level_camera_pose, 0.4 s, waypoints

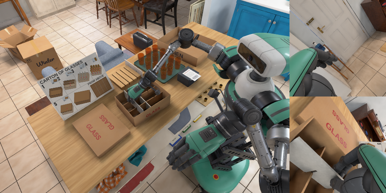R -123 925 775, -23 95 21, -80 -6 -59, 0, tips 15 40 124, 23 53 126, 6 54 125, -10 43 56, -22 42 51. L 101 574 254, -25 96 -10, 89 27 37, 96, tips 15 12 123, 21 -106 124, 4 -106 125, -13 -107 122, -28 -104 102. Base. Camera 1029, -4 75 66, 100 5 0
R469731444477595521420494441000t500500500i500500500m500500500r500500500l500500500 L525644314475596490589527537096t500500500i500500500m500500500r500500500l500500500 B500500500

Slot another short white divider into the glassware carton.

R469733444477595520420493441000t503519492i498489495m499492497
